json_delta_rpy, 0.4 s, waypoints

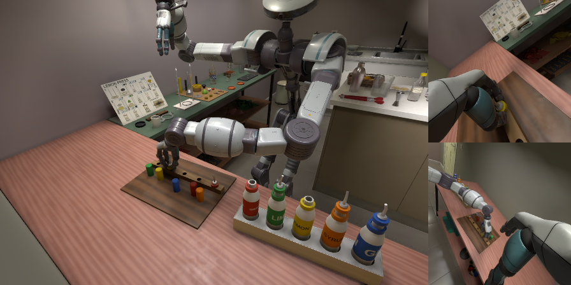R 539 -363 516, 0 0 -100, 74 68 0, 119, tips 21 -14 152, 30 130 154, 6 130 155. L 756 -117 57, 0 0 -100, -17 99 0, 27, tips 22 -36 152, 33 -84 154, 9 -83 153. Base. Camera 1130 661 677, -55 -66 -52, -75 66 -4

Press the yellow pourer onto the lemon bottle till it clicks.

{"right": {"position": {"x": -0.4, "y": -0.3, "z": 0.5}, "thumb": {"thumb_x": 0.0, "thumb_y": 0.1, "thumb_z": 0.0}, "index": {"index_x": 0.0, "index_y": -0.1, "index_z": 0.0}}, "left": {"position": {"x": -13.5, "y": 35.2, "z": 59.0}, "rotation": {"roll": 0.0, "pitch": -0.1, "yaw": 3.3}, "grip": 0.10, "thumb": {"thumb_x": -0.3, "thumb_y": -6.6, "thumb_z": -0.8}, "index": {"index_x": 0.4, "index_y": 4.0, "index_z": -0.6}, "middle": {"middle_x": 0.0, "middle_y": 4.4, "middle_z": 0.2}}, "base": {"forward": 0.2, "left": 0.0, "turn_left": 0.0}}
